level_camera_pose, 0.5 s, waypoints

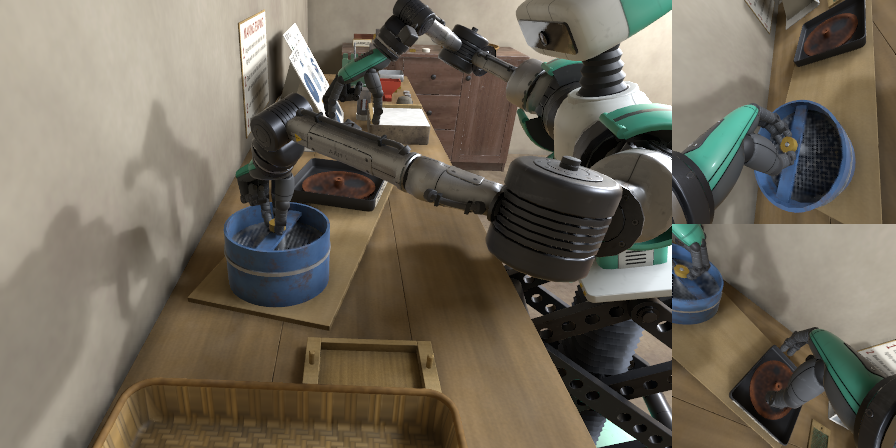R 44 273 963, 0 100 0, -100 0 2, 70, tips 15 4 124, 23 89 125, 7 89 125, -10 40 66, -21 39 59. L -90 369 687, -2 100 -1, 37 0 -93, 18, tips 16 -30 124, 23 -64 125, 6 -61 125, -10 -43 55, -22 -41 51. Base. Camera 486, 1 48 88, 100 -2 0
R511568491500600500400500502070t500500500i500500500m500500500r500500500l500500500 L477592422498600499537500407018t500500500i500500500m500500500r500500500l500500500 B500500500

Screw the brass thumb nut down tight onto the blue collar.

R511568491501600500400501502070 L478592422500600500435499424003t500484495i499509498m500505498
